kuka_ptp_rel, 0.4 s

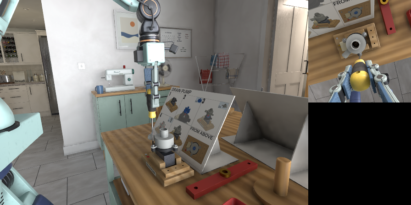R joints -25 20 -22 105 9 56 169, 486 60 267, 1 1 -100, 19 -98 0, 30. Torso joints 369. Base. Camera 362 -501 374, 22 95 -20, 97 -23 -4

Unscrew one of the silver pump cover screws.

PTP_REL {A1 5.24, A2 -0.54, A3 6.99, A4 0.43, A5 -3.07, A6 -0.74, A7 -34.50}
GRIP(21.4)
